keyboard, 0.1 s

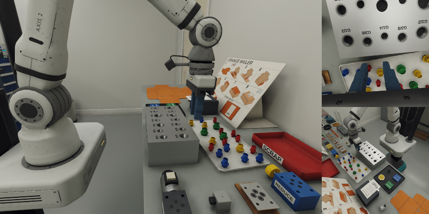R 109 186 461, -1 100 1, -11 -1 99, 27. Base. Camera 1114, 0 34 94, 100 -1 0

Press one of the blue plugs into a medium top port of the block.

> d12 f11 s16
